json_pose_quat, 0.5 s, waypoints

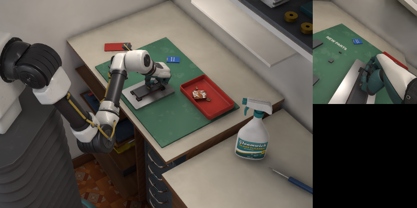R 449 -363 922, 5 12 -99, 81 -58 -2, 8, tips 19 31 105, 18 63 108, 7 45 63, -10 43 56, -22 41 51. Base. Camera -760 -795 2172, 64 23 -73, 33 -94 -1
{"arm": {"position": [0.449, -0.363, 0.922], "rotation": [0.039, -0.887, -0.457, -0.050], "gripper": 0.008, "thumb": [0.019, 0.031, 0.105], "index": [0.018, 0.063, 0.108], "middle": [0.007, 0.045, 0.063], "ring": [-0.010, 0.043, 0.056], "little": [-0.022, 0.041, 0.051]}, "base": [0.000, 0.000, 0.000]}

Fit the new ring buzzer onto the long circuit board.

{"arm": {"position": [0.449, -0.362, 0.936], "rotation": [0.039, -0.887, -0.457, -0.051], "gripper": 0.011, "thumb": [0.018, 0.028, 0.107], "index": [0.017, 0.062, 0.108], "middle": [0.007, 0.044, 0.063], "little": [-0.021, 0.041, 0.051]}}
